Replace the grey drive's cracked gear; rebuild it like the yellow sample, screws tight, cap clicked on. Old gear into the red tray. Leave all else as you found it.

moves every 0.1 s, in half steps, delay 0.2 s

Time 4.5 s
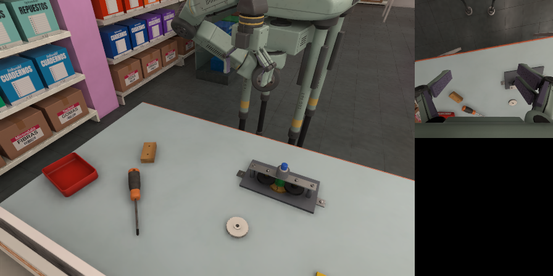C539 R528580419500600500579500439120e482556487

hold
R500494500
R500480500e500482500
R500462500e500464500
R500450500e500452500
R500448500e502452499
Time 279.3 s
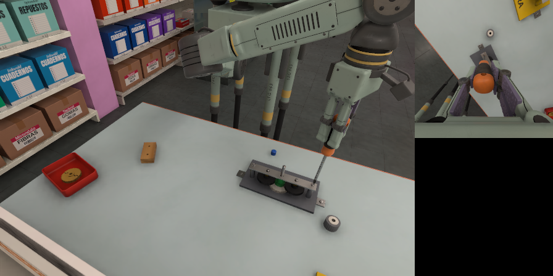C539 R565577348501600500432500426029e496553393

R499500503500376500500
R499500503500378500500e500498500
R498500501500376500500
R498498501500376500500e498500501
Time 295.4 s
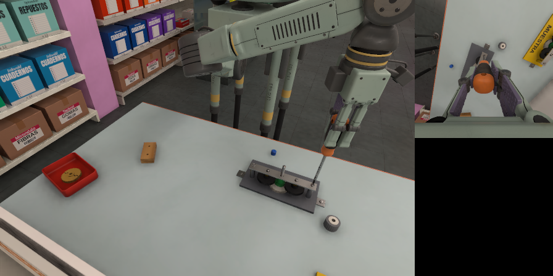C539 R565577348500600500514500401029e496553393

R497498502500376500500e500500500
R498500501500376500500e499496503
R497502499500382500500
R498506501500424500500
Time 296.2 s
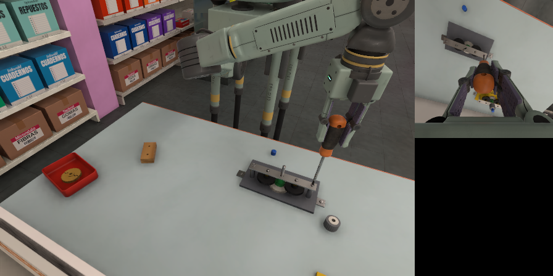C539 R564579349500600500599500484029e495554393

R502502499501622502500
R502502499500624500500e498480511
R502502499500626500500
R502502499500624500500
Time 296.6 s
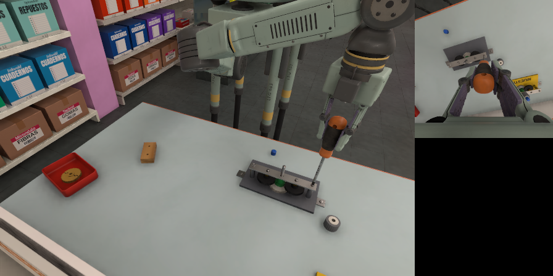C539 R565579349501600500555500417029e494549396

R502502499500622500500
R501502497500622500500e502490506
R501502497500626500500e503496501
R501502497500624500500e502504496
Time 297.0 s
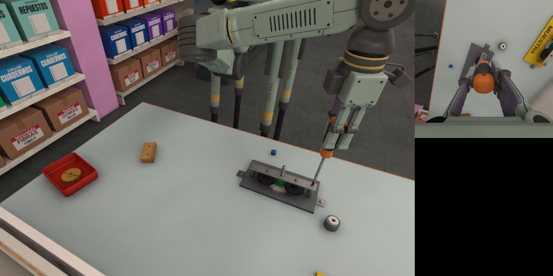C539 R565579348501600500471500404029e494545398

R499502498500622500500e500498500
R499502498500624500500e500498500
R499502498500622500500e498498501
R499502498500624500500e500502500
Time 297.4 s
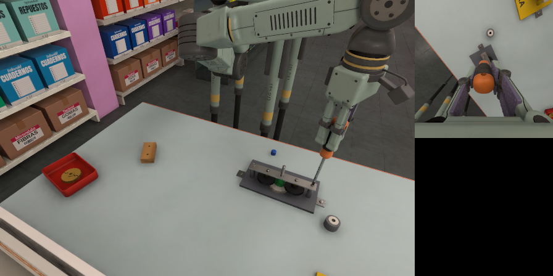C539 R565579348501600499407500462029e494545398

R497502499500622500500e500502500
R497502499500622500500e499498503
R497502499500624500500e499504498
R498502501500622500500e499502498
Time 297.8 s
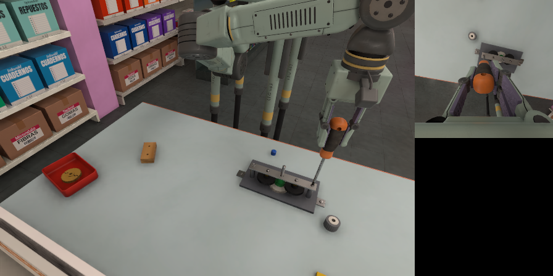C539 R564579348500600499412501548029e494545399

R498502501500624500500
R498502501500624500500
R498502501500616500500e500492504
R500502500500576500500
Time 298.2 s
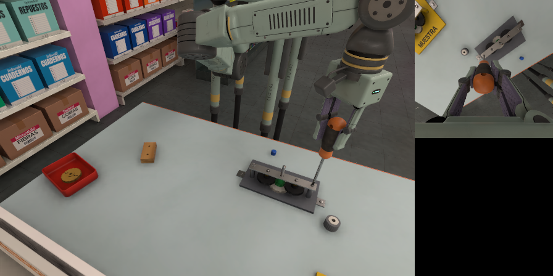C539 R564579348500600500480500598029e494542400

R500502500500532500500e500510493
hold
hold
R499496498
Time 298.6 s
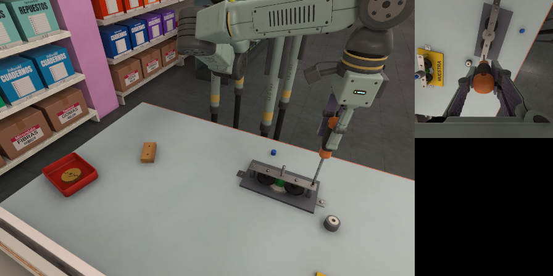C539 R564579348500600500525500597029e494543399

R499490498500490500500
R502490499498450501500
R502494499498404501500
R502498499500380500500
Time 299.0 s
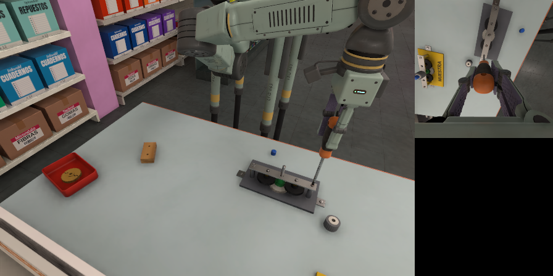C539 R564578348500600500520500598029e494544399

R501500497501378502500
R502500499500376500500
R502500499500376500500e504532481
R503498501500374500500
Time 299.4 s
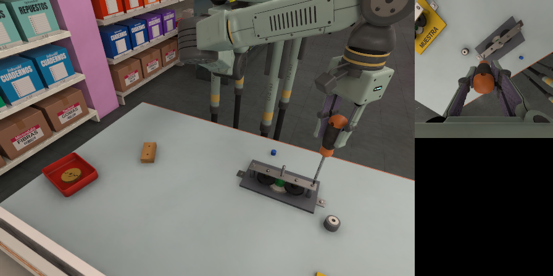C539 R564577348500600499442500581029e495549396

R503500501500376500500
R503500501500376500500e502504499
R503500501500374500500
R501498502500378500500
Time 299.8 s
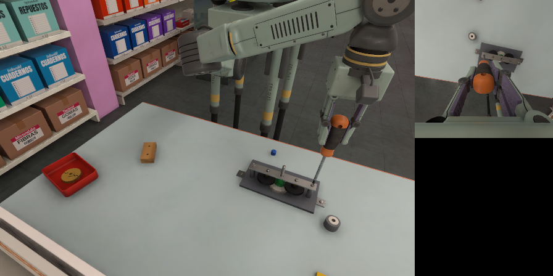C539 R565577348501600500400501505029e496553393

R501500502500378500500e498498501
R501500502500376500500
R501500502500378500500e499494503
R501500502500378500500e499494503
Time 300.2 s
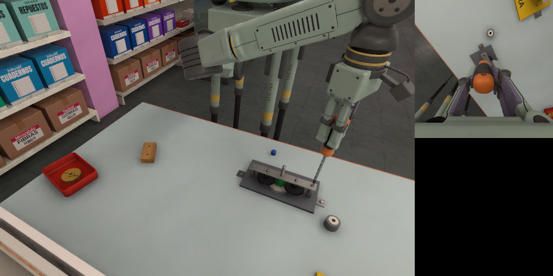C539 R565577348500600500433500426029e496554393

R499500503500376500500
R498500504500378500500e498498501
R498500501500376500500
R498498501500376500500e498498501
